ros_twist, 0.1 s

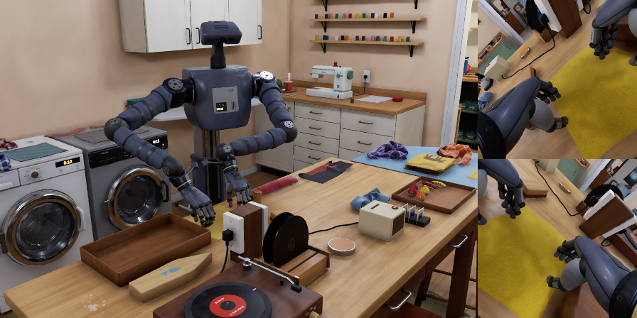R 543 -299 30, -3 5 -100, 86 51 0, 44, tips 15 17 124, 21 76 125, 4 76 125, -12 77 122, -27 79 110. L 486 -141 30, 1 -6 -100, -99 -15 0, 44, tips 15 -18 125, 21 -76 125, 4 -77 125, -13 -76 122, -27 -79 110. Base. Camera 1945 -843 734, -85 42 -30, 45 89 -2

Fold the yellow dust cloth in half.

right_twist: {linear: {x: 0.001, y: 0.000, z: -0.044}, angular: {x: 0.00, y: 0.00, z: 0.00}}
right_gripper: {position: 0.044}
right_thumb: {thumb_x: 0.000, thumb_y: 0.000, thumb_z: 0.000}
right_index: {index_x: 0.000, index_y: 0.000, index_z: 0.000}
right_middle: {middle_x: 0.000, middle_y: 0.000, middle_z: 0.000}
right_ring: {ring_x: 0.000, ring_y: 0.000, ring_z: 0.000}
right_little: {little_x: 0.000, little_y: 0.000, little_z: 0.000}
left_twist: {linear: {x: 0.002, y: -0.003, z: -0.045}, angular: {x: 0.00, y: 0.00, z: 0.00}}
left_gripper: {position: 0.044}
left_thumb: {thumb_x: 0.000, thumb_y: 0.000, thumb_z: 0.000}
left_index: {index_x: 0.000, index_y: 0.000, index_z: 0.000}
left_middle: {middle_x: 0.000, middle_y: 0.000, middle_z: 0.000}
left_ring: {ring_x: 0.000, ring_y: 0.000, ring_z: 0.000}
left_little: {little_x: 0.000, little_y: 0.000, little_z: 0.000}
cmd_vel: {linear: {x: 0.000, y: 0.000}, angular: {z: 0.00}}
